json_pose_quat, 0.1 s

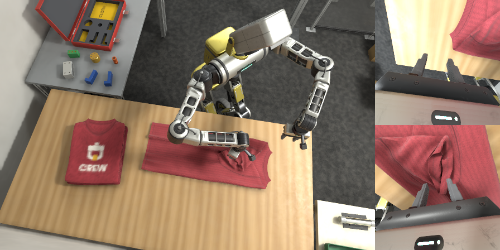R 388 -253 855, 1 0 -100, 37 -93 0, 45. L 495 6 915, 0 0 -100, -73 -69 0, 49. Base. Camera 517 -652 2104, -29 22 -93, 58 82 1
{"right": {"position": [0.388, -0.253, 0.855], "rotation": [0.000, 0.982, 0.190, 0.003], "gripper": 0.045}, "left": {"position": [0.495, 0.006, 0.915], "rotation": [0.001, -0.918, 0.396, 0.001], "gripper": 0.049}, "base": [0.000, 0.000, 0.000]}

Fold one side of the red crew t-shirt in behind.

{"right": {"position": [0.383, -0.251, 0.850], "rotation": [-0.002, 0.984, 0.175, 0.003]}, "left": {"position": [0.493, -0.001, 0.913], "rotation": [0.001, -0.925, 0.380, 0.001]}}
